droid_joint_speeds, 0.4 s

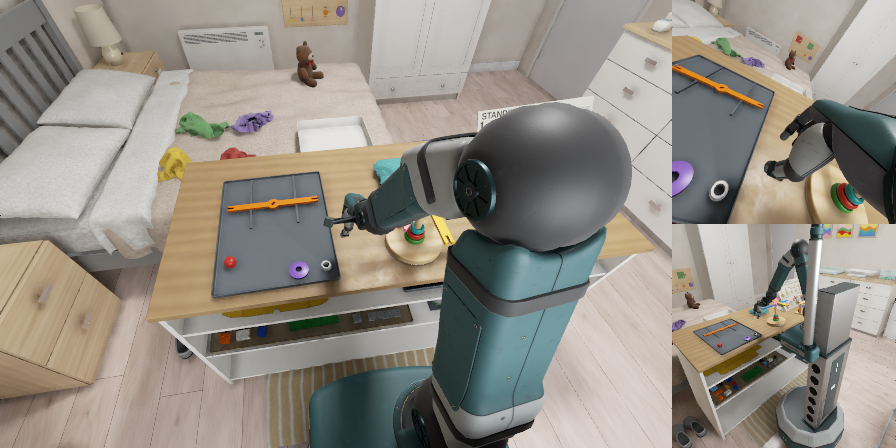R joints -9 11 136 -11 21, 518 95 921, 12 23 -97, 99 -14 9, 25, tips 15 19 124, 15 74 125, 6 44 74. Torso joints 577. Base. Head -6 50. Camera 16 165 1525, 64 -6 -77, -10 -100 0

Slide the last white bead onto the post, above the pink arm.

[-0.18, 0.34, 0.21, -0.49, 0.33, 0.73, 0.000, 0.000, 0.000, 0.000, 0.000, 0.000, 0.000, 0.000, 0.000, 0.000, 0.000, 0.000, 0.000, 0.00, 0.00]
